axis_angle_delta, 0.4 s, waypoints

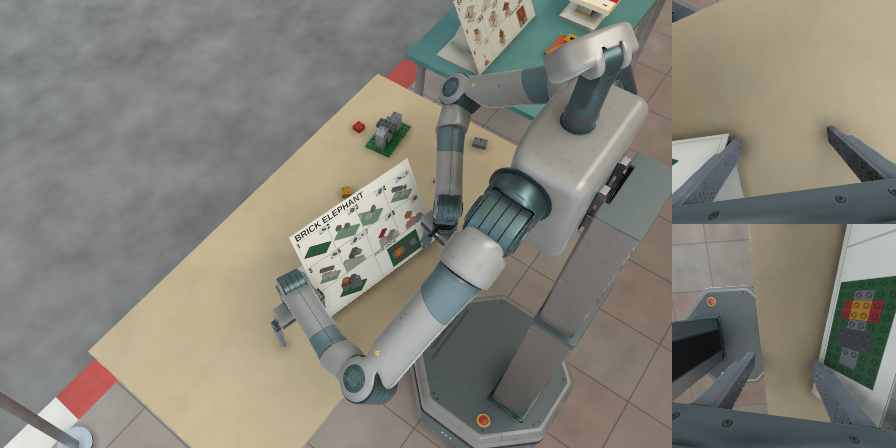R 276 48 22, 1 0 -100, 98 -22 1, 85. L 449 479 23, 0 0 -100, 22 98 0, 128. Base. Camera -126 924 1658, 37 -40 -84, -78 -63 -4

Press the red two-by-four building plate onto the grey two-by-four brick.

right position: 2.3 -5.1 -0.2; rotation: 0.00 0.47 0.88 1.5; gripper: 8.6
left position: -2.2 -3.5 -0.1; rotation: -0.01 0.01 1.00 6.0; gripper: 12.8
base: 0.0 0.0 0.0
